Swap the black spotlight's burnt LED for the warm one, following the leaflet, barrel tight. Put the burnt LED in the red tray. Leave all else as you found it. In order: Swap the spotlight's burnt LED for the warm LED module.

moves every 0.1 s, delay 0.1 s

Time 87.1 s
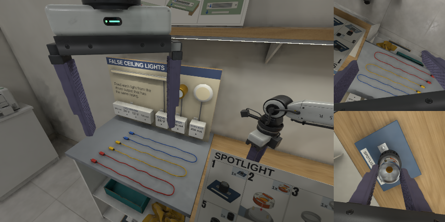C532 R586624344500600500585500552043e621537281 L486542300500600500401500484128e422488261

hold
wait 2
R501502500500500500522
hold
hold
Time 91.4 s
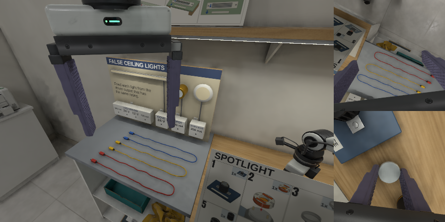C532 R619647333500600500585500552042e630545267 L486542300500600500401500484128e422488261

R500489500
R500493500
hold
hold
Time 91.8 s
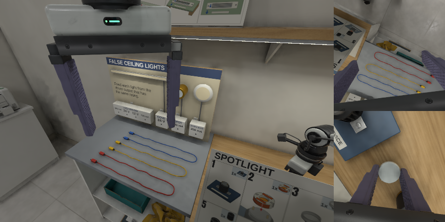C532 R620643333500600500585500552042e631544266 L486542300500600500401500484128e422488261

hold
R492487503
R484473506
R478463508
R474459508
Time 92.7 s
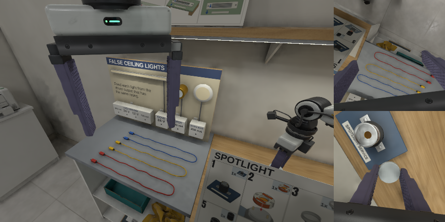C532 R603620339500600500585500552042e629539269 L486542300500600500401500484128e422488261

R462502513
R473505510
R486504505
hold
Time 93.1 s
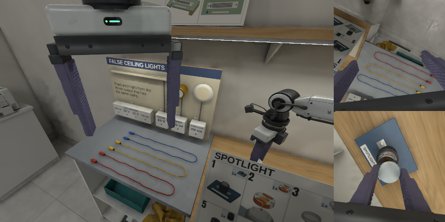C532 R587619344500600500585500552042e622537279 L486542300500600500401500484128e423488261

R499500500
hold
R500500500
R500504501
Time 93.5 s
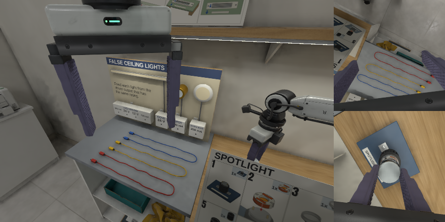C532 R586619344500600500585500552042e621537280 L486542300500600500401500484128e422488261

R501507501
R500509500
R500508500
R500505500
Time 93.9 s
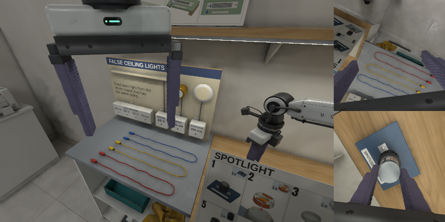C532 R586622344500600500585500552042e621538280 L486542300500600500401500484128e422488261

hold
hold
R500501500500500500524
hold
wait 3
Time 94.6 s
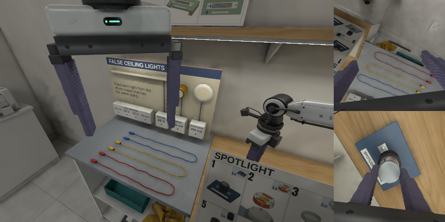C532 R586623345500600500585500552048e621538281 L486542300500600500401500484128e422488261

hold
hold
hold
R504489498500496500514
R511481496500489500500
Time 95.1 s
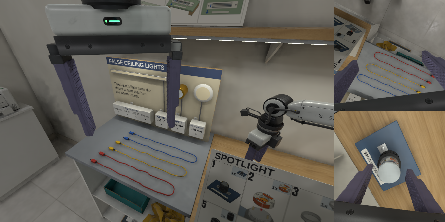C532 R586623344500600500585500553066e621538281 L486542300500600500401500484128e422488261

R525485491500475500500
R539495486500462500500e518500474
R545503483500457500500
R545506483499455500500
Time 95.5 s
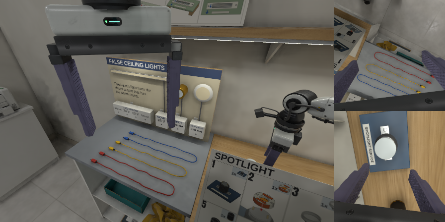C532 R599618340500600501555499584080e627538273 L486542300500600500401500484128e422488261

R544511484499455500500
R543515484500457500500
R543516484500457499500
R543516484500457499500
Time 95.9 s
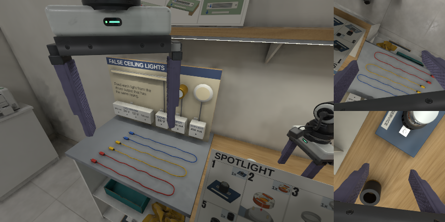C532 R618623333499600500491500600080e633541261 L486543300500600500401500484128e422488261

R543516485500457500500
R542516485500458500500
R536514487500464499500
R528511490500472499500
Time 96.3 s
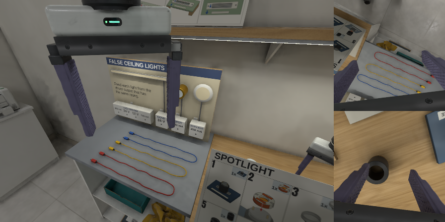C532 R636630326499600500434499575080e636544254 L486542300500600500401500484128e422488261

R515506494500484499500
hold
R500500500500499500500
hold
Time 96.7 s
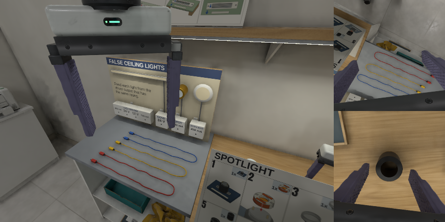C532 R642632324500600500420500561080e636545252 L486542300500600500401500484128e422488261

R500500500
R500501500500500499494
R500509500
R500519500
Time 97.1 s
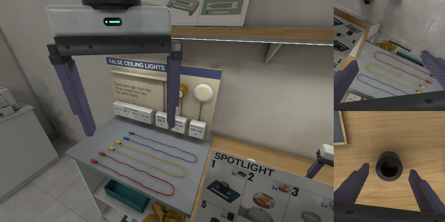C532 R642633324500600500420500560076e636545252 L486542300500600500401500484128e422488261

R500525500
R500526500
R500524499
R500520500
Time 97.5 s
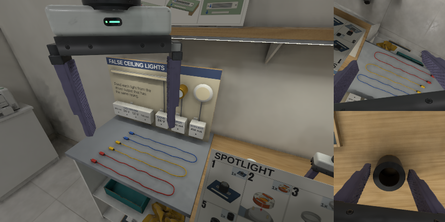C532 R642644324500600500420500560074e635546255 L486542300500600500401500484128e422488261

R500513500
R500506500
hold
hold
